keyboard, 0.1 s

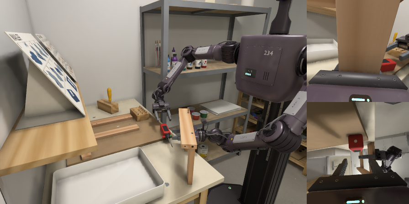R 61 477 949, 16 40 -90, 99 0 17, 66. L 108 489 798, -99 1 11, 11 0 99, 59. Base. Camera 574, 0 36 93, 100 1 0

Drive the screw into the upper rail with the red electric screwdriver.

R> f6 s4 x1 L> x10
